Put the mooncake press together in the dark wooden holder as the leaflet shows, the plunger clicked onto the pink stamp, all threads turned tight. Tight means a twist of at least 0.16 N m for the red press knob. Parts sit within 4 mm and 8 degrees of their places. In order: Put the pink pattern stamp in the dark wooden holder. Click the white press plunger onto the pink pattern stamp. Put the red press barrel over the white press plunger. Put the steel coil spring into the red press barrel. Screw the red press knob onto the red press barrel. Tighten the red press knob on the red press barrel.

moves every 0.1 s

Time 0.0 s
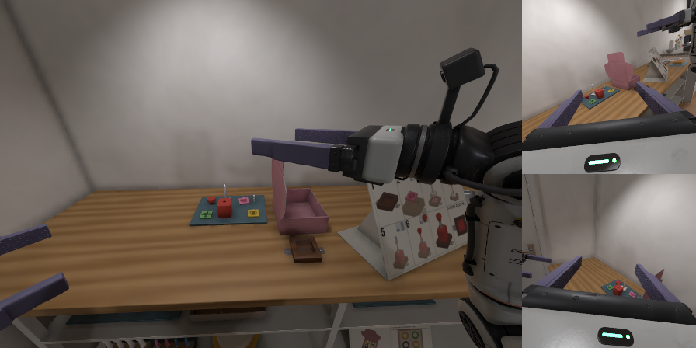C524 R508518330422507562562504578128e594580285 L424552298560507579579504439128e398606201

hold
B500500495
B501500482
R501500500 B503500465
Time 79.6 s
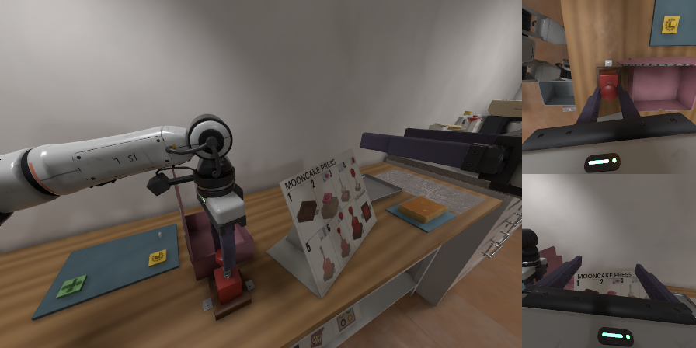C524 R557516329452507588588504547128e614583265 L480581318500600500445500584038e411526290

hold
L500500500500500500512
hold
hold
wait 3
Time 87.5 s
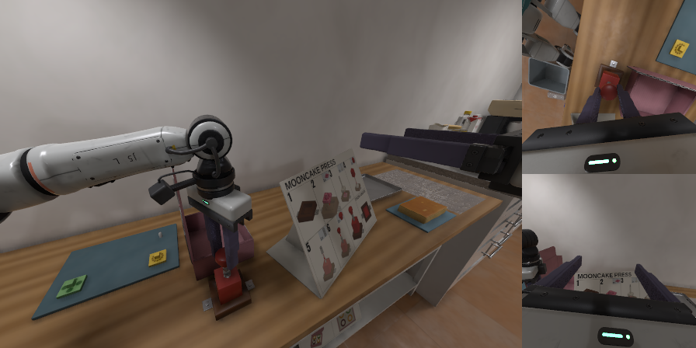C524 R557516329452507588588504547128e614583265 L480581318500600500422500562038e411526290

hold
L500500499500502500528
hold
hold
hold
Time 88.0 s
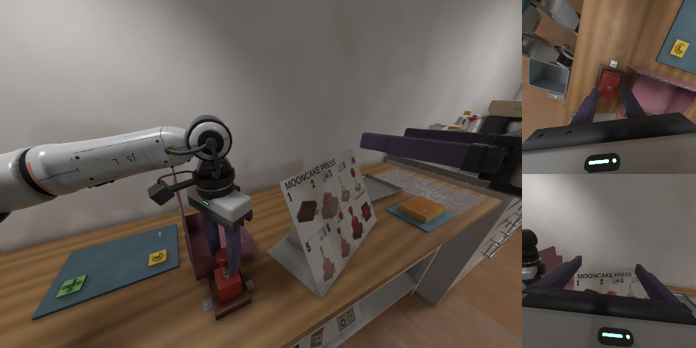C524 R557516329452507588588504547128e614583265 L480581318500600500422500563062e411526290

hold
hold
L500499500
L500492500e502492499
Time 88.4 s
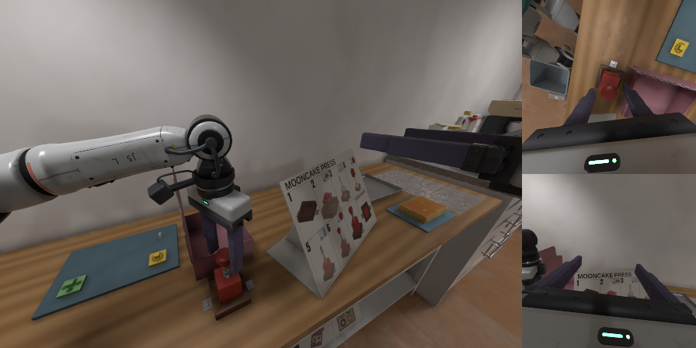C524 R557516329452507588588504547128e614583265 L480581318500600500423500564066e411526290

L501483500
L501473497
L501468493500498500500
L502471489500492500500
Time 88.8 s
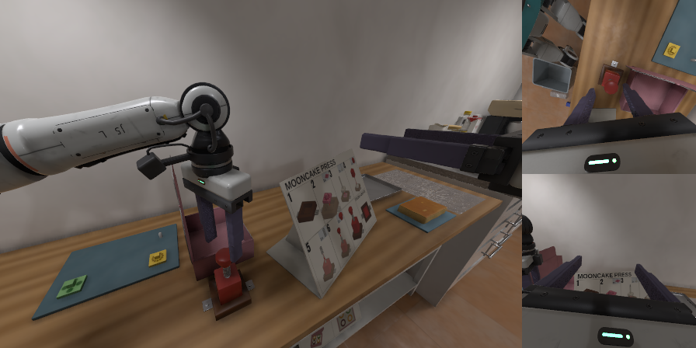C524 R557517329452507588588504547128e614583265 L481571316500600500422500563066e412520289

L503477486500487500500
L504482483500484501500e502479492
L504483481500484500500e501474489
L504484481499486500500e500480490
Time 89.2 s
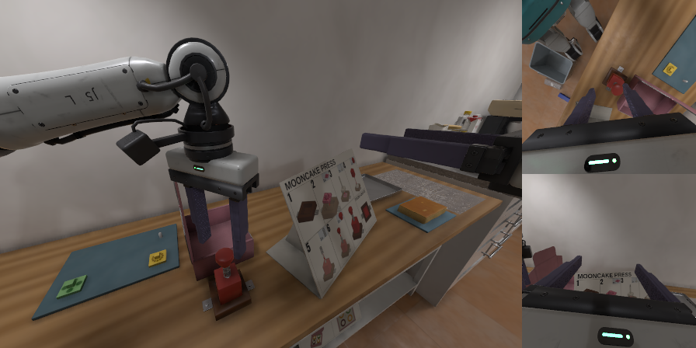C524 R557517329452507588588504547128e614583265 L482560308500600501409500541066e413511285

L503486484499487500500
L502490488500490500500
L502494493500494500500
L501497497
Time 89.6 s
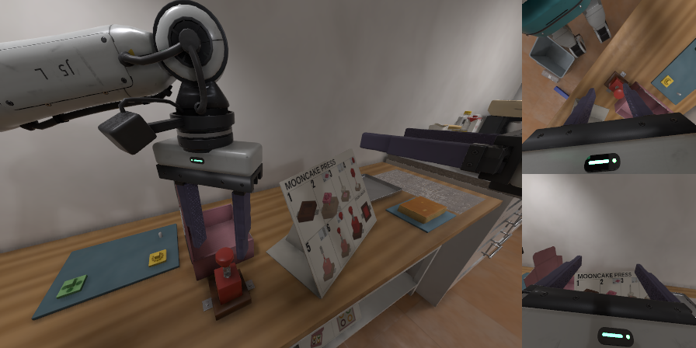C524 R557516329452507588588504547128e614583265 L483556303500600500404499529066e413506283

hold
L500500500
hold
hold
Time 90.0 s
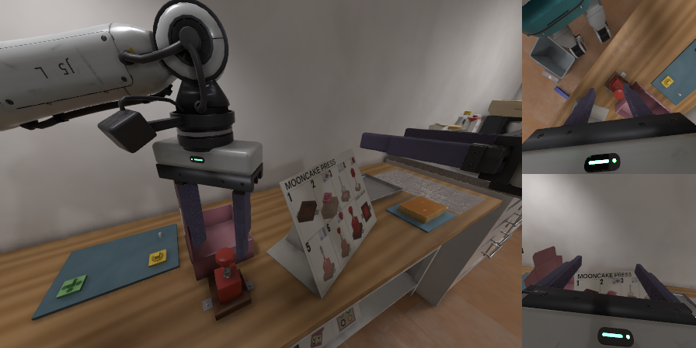C524 R557516329452507588588504547128e614583265 L483556303500600500404500529066e413506283

hold
hold
hold
hold
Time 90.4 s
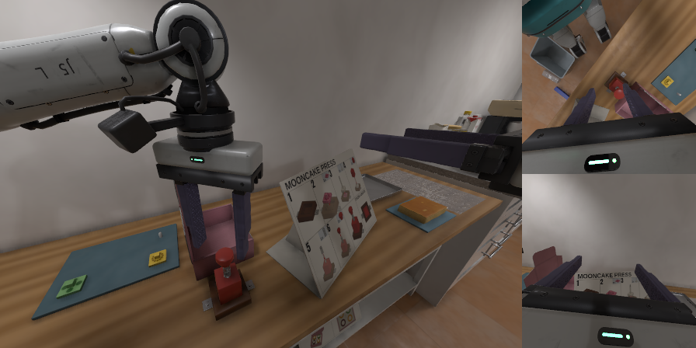C524 R557516329452507588588504547128e614583265 L483556303500600500404500529066e413506283

done
